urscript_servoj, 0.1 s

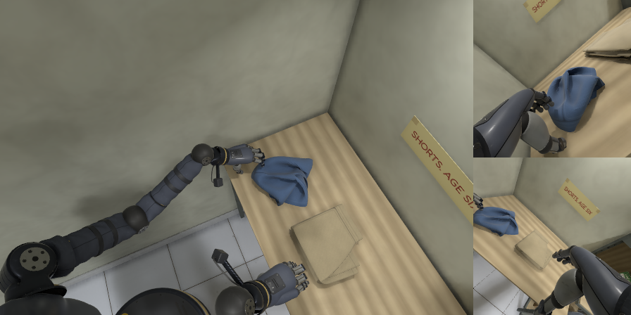R joints 87 30 -64 102 -123 99 -118, 575 -93 1081, 0 0 -100, 100 0 0, 96, tips 15 -12 123, 21 106 124, 4 106 125, -13 107 122, -28 104 102. L joints 41 15 1 70 30 -63 -23, 729 295 865, 25 -7 -97, -93 25 -26, 67, tips 15 -6 125, 21 -88 126, 4 -88 125, -12 -89 122, -27 -90 109. Torso joints 657. Base. Camera 512 -156 1916, 16 43 -89, 86 -50 -9
servoj([1.5152, 0.5157, -1.1256, 1.7825, -2.1492, 1.7302, -2.0608]) # right
rq_move(0) # right
set_thumb([0.015, -0.012, 0.123]) # right
set_index([0.021, 0.106, 0.124]) # right
set_middle([0.004, 0.106, 0.125]) # right
set_ring([-0.013, 0.107, 0.122]) # right
set_little([-0.028, 0.104, 0.102]) # right
servoj([0.7149, 0.2598, 0.0255, 1.2206, 0.5300, -1.1047, -0.3986]) # left
rq_move(77) # left
set_thumb([0.015, -0.006, 0.125]) # left
set_index([0.021, -0.088, 0.126]) # left
set_middle([0.004, -0.088, 0.125]) # left
set_ring([-0.012, -0.089, 0.122]) # left
set_little([-0.027, -0.090, 0.109]) # left
set_torso([0.657])
set_base([0.000, 0.000, 0.0000])

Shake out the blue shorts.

servoj([0.7124, 0.2565, 0.0240, 1.2079, 0.5300, -1.0896, -0.4045]) # left
rq_move(76) # left
set_index([0.021, -0.088, 0.125]) # left
set_ring([-0.013, -0.090, 0.122]) # left
set_little([-0.028, -0.091, 0.109]) # left
